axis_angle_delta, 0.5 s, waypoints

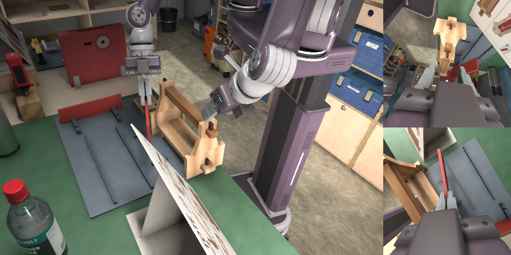R 492 123 189, 5 43 -90, 99 -14 -2, 7. L 349 297 250, 13 -57 -81, 98 22 1, 56. Camera 594 810 656, -26 -73 -63, -95 30 4

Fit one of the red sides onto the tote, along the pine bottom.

right position: -3.9 3.4 -0.3; rotation: -0.02 -0.07 1.00 19.5; gripper: 0.0
left position: 0.0 0.0 0.0
